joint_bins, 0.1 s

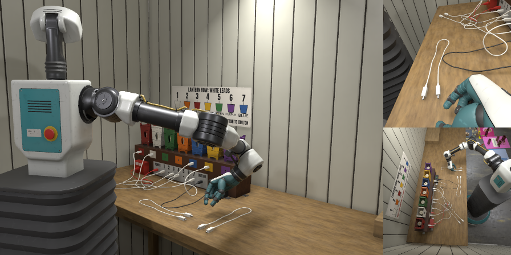R joints -20 79 80 126 -86 -52, 215 -481 68, -58 33 -75, 65 74 -17, 11, tips 15 28 124, 15 66 125, 7 43 74, -10 40 66, -21 39 60. Torso joints 415. Base. Camera -998 -679 530, 97 21 -14, 22 -98 0

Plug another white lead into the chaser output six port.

122 126 124 131 123 108 31 128 128 128 128 128 128 128 128 128 128 128 128 128 128 128 128 128 128 128
